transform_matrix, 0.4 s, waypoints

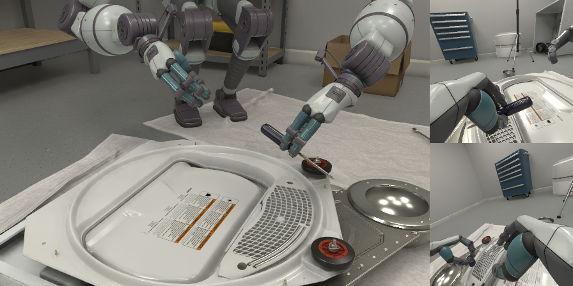R 701 -247 332, 37 66 -66, 89 -45 5, 45, tips 22 24 153, 34 90 155, 9 90 154. L 834 -72 231, -21 -44 -88, -72 67 -16, 17, tips 20 -37 153, 33 -73 154, 8 -76 154. Camera 1542 -504 600, -86 30 -41, 33 94 0
right matrix: 0.260 0.891 0.372 0.701 0.605 -0.451 0.657 -0.247 0.753 0.055 -0.656 0.332; gripper: 0.045; thumb: 0.022 0.024 0.153; index: 0.034 0.090 0.155; middle: 0.009 0.090 0.154
left matrix: -0.661 -0.720 -0.209 0.834 -0.596 0.674 -0.436 -0.072 0.455 -0.164 -0.875 0.231; gripper: 0.017; thumb: 0.020 -0.037 0.153; index: 0.033 -0.073 0.154; middle: 0.008 -0.076 0.154

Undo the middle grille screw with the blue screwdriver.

right matrix: 0.167 0.954 0.248 0.751 0.653 -0.296 0.698 -0.212 0.739 0.045 -0.672 0.354; gripper: 0.032; thumb: 0.023 0.037 0.152; index: 0.033 0.083 0.154; middle: 0.008 0.084 0.153
left matrix: -0.396 -0.902 -0.173 0.821 -0.701 0.418 -0.578 -0.069 0.594 -0.108 -0.797 0.243; gripper: 0.002; thumb: 0.024 -0.061 0.145; index: 0.032 -0.062 0.151; middle: 0.008 -0.064 0.149
